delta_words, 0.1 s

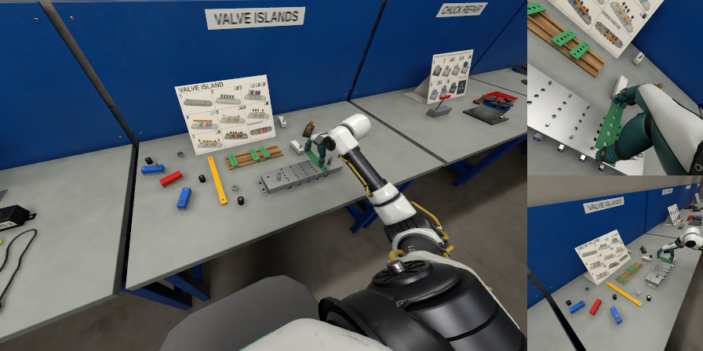R 214 484 540, 0 100 1, -38 -1 93, 80, tips 15 -1 125, 24 94 126, 6 94 125, -10 43 55, -22 42 51. Base. Head -23 46. Camera 571, 1 74 67, 100 -1 0

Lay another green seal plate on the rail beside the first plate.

R right 4 down 27 near 5 tipaway 0 close 14t500508501i500497500m500494500r500500500l500500500 B500500500
